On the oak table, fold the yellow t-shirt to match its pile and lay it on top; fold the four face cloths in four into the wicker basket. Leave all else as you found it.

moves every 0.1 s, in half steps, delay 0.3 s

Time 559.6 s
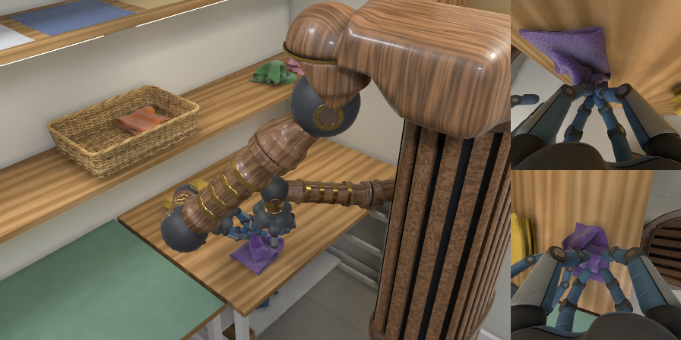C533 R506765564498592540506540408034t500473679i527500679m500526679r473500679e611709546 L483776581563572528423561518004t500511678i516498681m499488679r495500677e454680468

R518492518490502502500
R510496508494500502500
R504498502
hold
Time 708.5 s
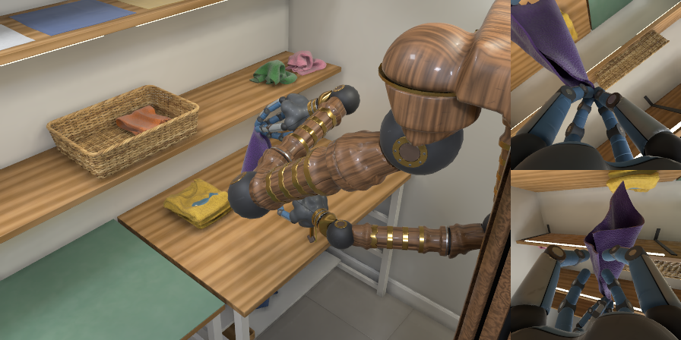C533 R516730575450505586437429468040t500470679i530500679m500530679r471500679e652708492 L498678583419547536461503408000t500506681i513495679m503487684r490497681e492665479

R494498522
R496498518
R498498514
hold
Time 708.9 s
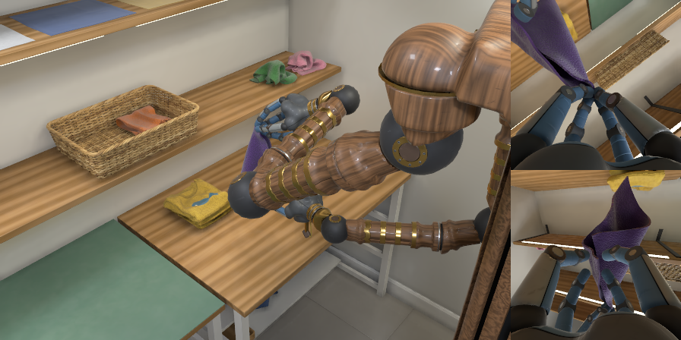C533 R513730581450505586437429468040t500470679i530500679m500530679r470500679e648708496 L498678584419547536461503408000t500506681i513495679m503487684r490497681e492665479

hold
hold
hold
hold
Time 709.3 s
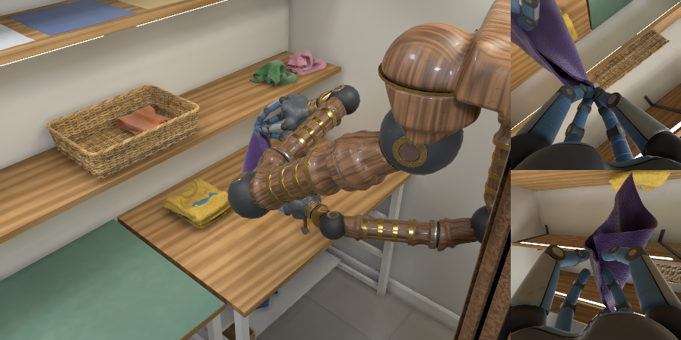C533 R512730584450505586437429468040t500470679i530500679m500530679r470500679e647708497 L499678584419547536461503408000t500506681i513495679m503487684r490497681e492665479

hold
hold
hold
hold
